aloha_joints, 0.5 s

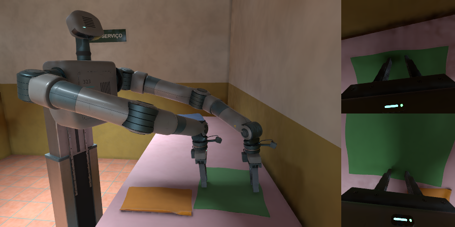R joints 78 -11 -108 69 -103 68 -114, 577 198 841, 11 4 -99, 34 -94 0, 48. L joints 75 25 -95 54 -100 69 -128, 787 275 839, 11 4 -99, 35 -94 0, 48. Torso joints 792. Base. Camera 915 -656 1371, -51 83 -22, 86 52 -2
[1.311, 0.440, -1.655, 0.937, -1.752, 1.199, -2.235, 0.38, 1.361, -0.193, -1.883, 1.211, -1.794, 1.193, -1.995, 0.38, 0.792, 0.000, 0.000, 0.000]

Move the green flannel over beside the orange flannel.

[1.299, 0.428, -1.655, 0.908, -1.752, 1.187, -2.249, 0.38, 1.348, -0.198, -1.890, 1.193, -1.800, 1.184, -2.004, 0.38, 0.792, 0.000, 0.000, 0.000]
